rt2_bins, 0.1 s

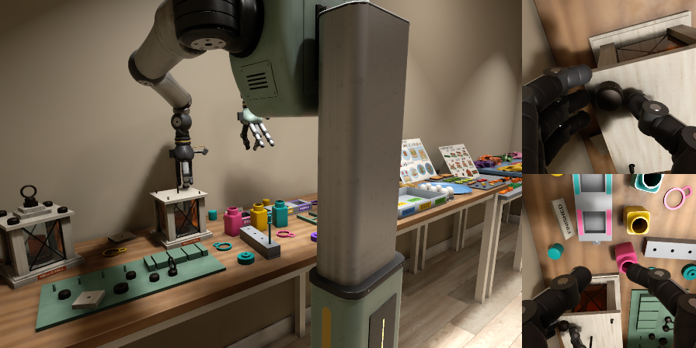R 478 -199 324, -1 0 -100, -100 7 1, 29, tips 0 -24 145, 23 103 129, 0 23 146, -23 101 131. L 619 22 191, 0 0 -100, -92 38 0, 31, tips 0 25 145, 23 -23 147, 0 -24 147, -23 -23 146. Base. Camera -416 543 426, 74 -65 -18, -66 -75 -2

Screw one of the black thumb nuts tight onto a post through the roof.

0 128 128 128 128 128 128 195 128 128 128 128 128 128 128 128 128 128 128 128 128 128 128 128 128 162 194 128 128 128 128 128 128 128 128 128 128 128 128 128 128 128
